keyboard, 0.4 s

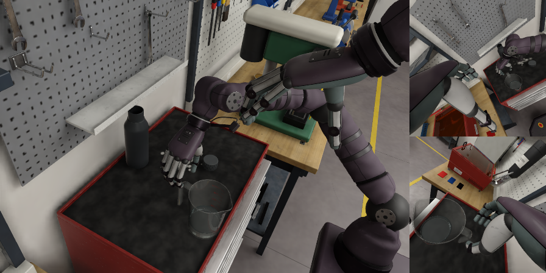R 26 655 593, 0 100 0, -54 0 -84, 52, tips 15 8 139, 21 75 141, 4 76 140, -12 76 136, -27 79 121. L 175 287 381, 0 100 0, 89 0 -45, 114, tips 15 24 137, 21 -109 141, 4 -109 141, -13 -110 136, -28 -111 118. Camera 826, 8 65 76, 99 -12 0

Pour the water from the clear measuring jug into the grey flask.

R> f28 k1 x9 thumb 1 5 0 index 0 -5 0 middle 0 -6 0 ring 0 -5 0 little 0 -5 0
